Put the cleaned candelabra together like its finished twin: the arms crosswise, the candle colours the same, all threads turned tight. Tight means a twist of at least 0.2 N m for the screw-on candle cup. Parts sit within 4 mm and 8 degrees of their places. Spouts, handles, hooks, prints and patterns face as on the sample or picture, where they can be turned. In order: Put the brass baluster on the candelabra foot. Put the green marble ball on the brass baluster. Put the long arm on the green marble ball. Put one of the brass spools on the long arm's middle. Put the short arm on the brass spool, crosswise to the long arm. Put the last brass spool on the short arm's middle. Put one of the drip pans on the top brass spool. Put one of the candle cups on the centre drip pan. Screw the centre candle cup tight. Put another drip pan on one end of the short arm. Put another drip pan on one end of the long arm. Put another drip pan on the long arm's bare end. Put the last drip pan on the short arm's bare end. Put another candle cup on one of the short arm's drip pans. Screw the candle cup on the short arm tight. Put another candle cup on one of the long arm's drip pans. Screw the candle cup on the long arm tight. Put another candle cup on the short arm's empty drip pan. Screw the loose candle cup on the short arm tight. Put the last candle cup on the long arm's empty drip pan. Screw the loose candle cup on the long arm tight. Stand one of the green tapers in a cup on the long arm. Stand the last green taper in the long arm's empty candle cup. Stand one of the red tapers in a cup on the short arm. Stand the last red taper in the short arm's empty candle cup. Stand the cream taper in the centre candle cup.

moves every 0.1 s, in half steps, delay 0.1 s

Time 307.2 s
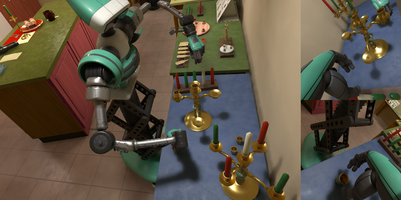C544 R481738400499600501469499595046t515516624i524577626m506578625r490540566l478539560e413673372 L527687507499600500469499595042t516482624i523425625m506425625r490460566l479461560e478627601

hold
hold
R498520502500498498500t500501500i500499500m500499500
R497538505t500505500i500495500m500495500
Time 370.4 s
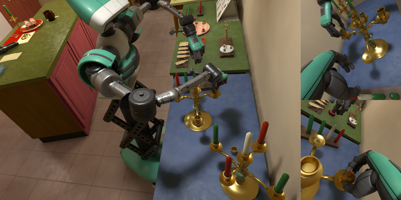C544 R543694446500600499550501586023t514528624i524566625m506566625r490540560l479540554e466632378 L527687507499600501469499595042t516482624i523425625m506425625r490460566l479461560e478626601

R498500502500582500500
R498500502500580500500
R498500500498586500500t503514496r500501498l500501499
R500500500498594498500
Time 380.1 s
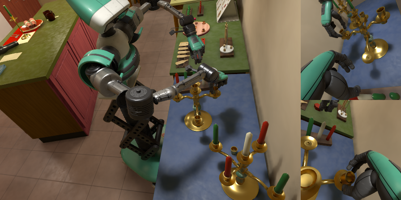C544 R543694446500600499554501584036t515521625i524572625m506572625r490540566l479539560e465629377 L527687507499600501469499595042t516482624i523425625m506425625r490460566l479461560e478626601

R500502500500386500500
R500500502500384500500
R500500502500384500500e571498609
R500500502500394500500
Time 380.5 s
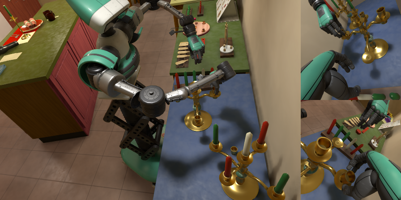C544 R543694446500600499482501598036t515521625i524572625m506572625r490540566l479539560e475639390 L527687507499600501469499595042t516482624i523425625m506425625r490460566l479461560e478626601

R500500500498434500500e539484578
R500498500498474500500
hold
hold
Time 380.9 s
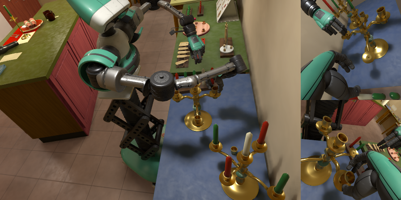C544 R543694447499600500438499578036t515521625i524572625m506572625r490540566l479539560e483637405 L527687507499600501469499595042t516482624i523425625m506425625r490460566l479461560e478626601

hold
hold
R500500500498504500500t500504500i500497500m500497500
R500500500498508500500t500510500i500491500m500491500
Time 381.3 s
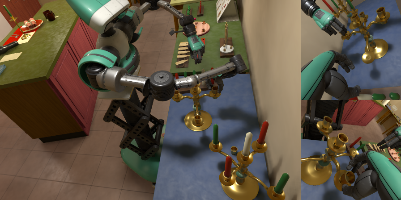C544 R543694447499600500438500578036t515521625i524572625m506572625r490540566l479539560e484637405 L527687507499600501469499595042t516482624i523425625m506425625r490460566l479461560e478626601

R500500498500516498500t500512500i500488500m500488500
R500502500500526498500t500503499i500499500m500499500
R498502498500558500500t500507498i499500499m500500499r500501498l500501498
R500502498500590500500t501513496i499498498m500498497r500500497l500500497e448500406
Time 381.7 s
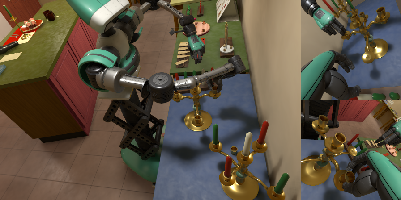C544 R543694447500600499446501584024t515526625i524566626m506565626r490540566l479539560e482637401 L527687507499600501469499595042t516482624i523425625m506425625r490460566l479461560e478626601

R498500498500610500500t502514496i499496499m500496498
R496498501502612500500t502514496i499492498m500493497r500500497l501500497
R496498503502608498500m500493498r500500497e440474426
R498498502502600498500l501501498
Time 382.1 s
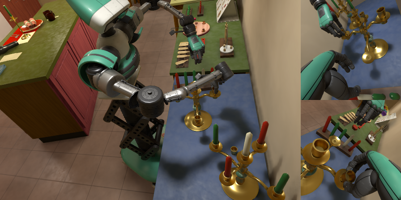C544 R543694446499600498511502599023t515529624i524567625m506567625r491540563l479539557e471637383 L527687507499600501469499595042t516482624i523425625m506425625r490460566l479461560e478626601

R498498502502592498500r500500497l500500498
R498498502502586500500l500500498
R498500502500584500500e488476490
R498500502500588500500t503513497r499501497l500501498e495514497
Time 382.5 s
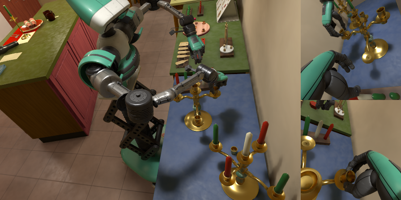C544 R543694446500600499569501572023t514528624i524566625m506566625r491540560l479540554e463629375 L527687507499600501469499595042t516482624i523425625m506425625r490460566l479461560e478627601

R500500500500594500500e505542507
R502500500500580498500
R502498500500544498500
Rt506514497i499494499r500502499l500501499
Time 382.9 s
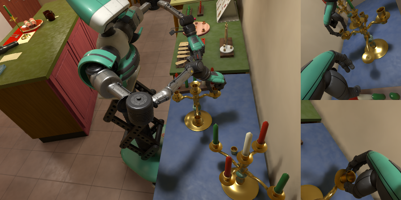C544 R543694447500600500598500522023t513528624i524566625m507567625r490541557l479541552e463634376 L527687507499600501469499595042t516482624i523425625m506425625r490460566l479461560e478626601

hold
hold
Rt507515496r500501499
R500500498498506500500t508519495i498492498m499491497r500501500
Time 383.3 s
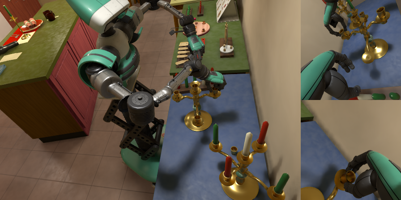C544 R543694447501600500599499517023t513528624i524566625m507567625r490542556l478541551e464634376 L527687507499600501469499595042t516482624i523425625m506425625r490460566l479461560e478626601

R500500498498526500500t509531488i497486495m499485494r500500501l500500501
R500500500500546500500t510541480i497480492m499480490
R500500500500558500500m499479490r499500500
R500500500500562500500t509541480i497479492m498478490l500500499
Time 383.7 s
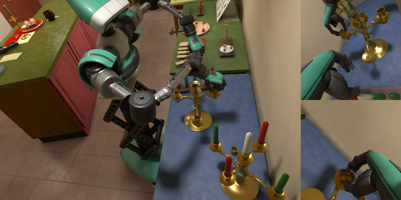C544 R543694447500600499600500501022t514529624i524565625m507566625r490543557l478542552e466635378 L527687507499600501469499595042t516482624i523425625m506425625r490460566l479461560e478626601

R502500500500562500500t511541480
R502500498500558500500t512540481e531502537
R501500496498538500500t514537483i496482494m501481492
R499500496498518500500t515535485i496485495m501483493
